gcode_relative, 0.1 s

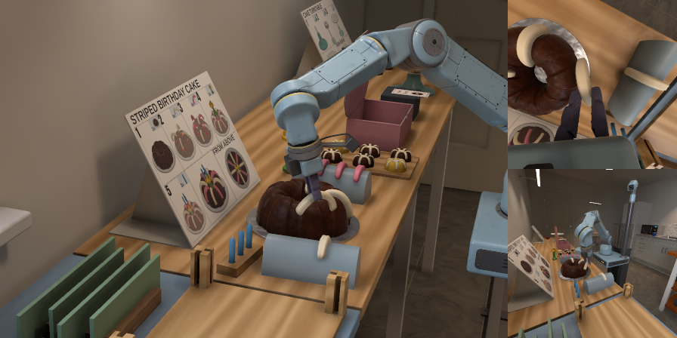R 485 404 128, -23 -17 -96, -59 81 0, 17. Base. Camera 124 1935 753, 29 -89 -35, -95 -32 4

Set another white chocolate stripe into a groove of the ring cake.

G91 G1 X3.6 Y-3.5 Z0.4 A-1.7 B1.9 C5.2 S13.8
